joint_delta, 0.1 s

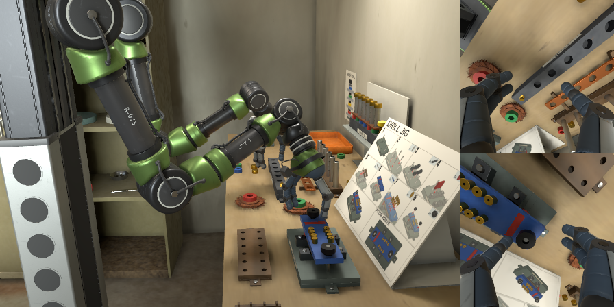R joints -28 13 101 -40 -101 -115, 528 -63 87, 1 0 -100, -65 76 0, 79, tips 0 -49 145, 12 47 147, -12 47 147. L joints 5 -1 122 -21 -86 -151, 482 297 100, 0 0 -100, 77 64 0, 78, tips 0 48 146, 12 -47 147, -12 -47 147. Torso joints 666. Base. Camera 322 -1037 531, 2 96 -29, 100 -3 -4

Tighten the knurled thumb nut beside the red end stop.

R492498504498494505499t500501501i500501500m500500500 L500500500500500500501t500500500m500500500 B500500500
